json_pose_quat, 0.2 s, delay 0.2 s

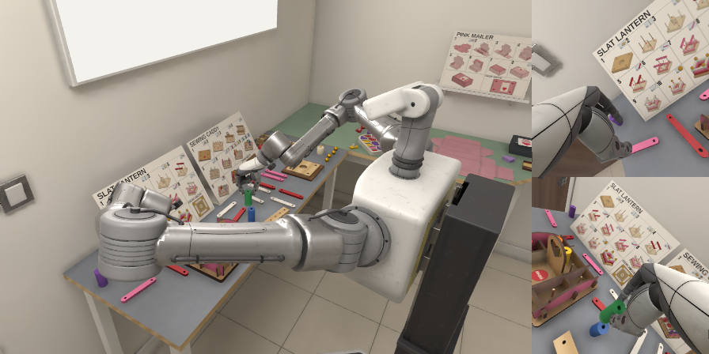R 624 -106 952, -1 -1 -100, 88 47 -1, 12, tips 15 30 134, 16 68 135, 7 48 68, -11 39 68. L 653 349 972, 1 1 -100, -99 -12 -1, 24, tips 14 -23 134, 17 -78 135, 7 -47 80, -11 -43 72. Base. Camera -120 757 1720, 52 -68 -52, -79 -61 2
{"right": {"position": [0.624, -0.106, 0.952], "rotation": [0.003, -0.516, -0.857, 0.007], "gripper": 0.012, "thumb": [0.015, 0.030, 0.134], "index": [0.016, 0.068, 0.135], "middle": [0.007, 0.048, 0.068], "ring": [-0.011, 0.039, 0.068]}, "left": {"position": [0.653, 0.349, 0.972], "rotation": [0.004, -0.749, 0.663, 0.000], "gripper": 0.024, "thumb": [0.014, -0.023, 0.134], "index": [0.017, -0.078, 0.135], "middle": [0.007, -0.047, 0.080], "ring": [-0.011, -0.043, 0.072]}, "base": [0.000, 0.000, 0.000]}

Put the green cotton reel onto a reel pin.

{"right": {"position": [0.627, -0.014, 0.959], "rotation": [0.006, -0.384, -0.923, 0.006], "gripper": 0.000, "thumb": [0.019, 0.063, 0.121], "index": [0.023, 0.037, 0.121]}, "left": {"thumb": [0.013, -0.023, 0.134]}}
